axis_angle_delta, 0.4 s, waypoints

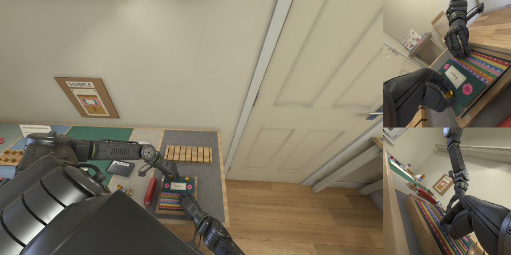R 270 204 39, 17 62 -76, 20 73 65, 0, tips 8 34 102, 17 38 104, 3 41 106, -10 51 101, -23 40 92. L 336 308 48, 0 1 -100, -39 92 1, 10, tips 13 -29 104, 20 -52 104, 6 -52 104, -8 -34 52, -18 -33 47. Base. Head 33 46. Camera 119 46 739, 58 38 -72, 54 -84 0

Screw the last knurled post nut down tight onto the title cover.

right position: 0.0 0.0 -0.2; rotation: -0.98 0.04 -0.21 0.6; thumb: 0.0 -0.2 0.1; index: 0.0 -0.1 -0.1; middle: 0.1 -0.3 -0.2; ring: 0.0 -0.1 0.0; little: 0.0 0.0 0.0
left position: 0.0 -0.1 0.1; rotation: -0.01 0.00 -1.00 38.7; gripper: 0.0; thumb: 0.0 -1.0 -0.3; index: -0.1 0.3 -0.1; middle: -0.1 0.4 -0.1; ring: 0.0 0.0 -0.2; little: 0.0 0.0 -0.3
base: 0.0 0.0 0.0
